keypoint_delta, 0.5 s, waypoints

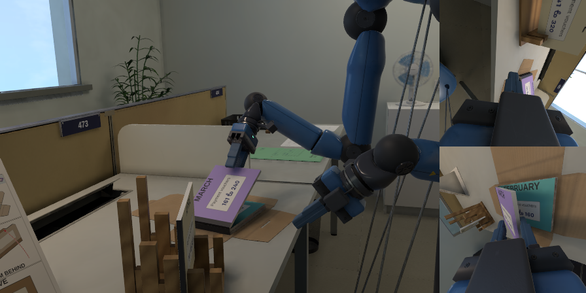R 28 298 1160, -35 74 -57, 38 67 63, 32. L 150 319 792, -71 64 29, -59 -77 25, 0. Base. Camera 1176, -1 20 98, 100 4 0

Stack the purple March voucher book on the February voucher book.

R518576529508522516508509515 B500500500
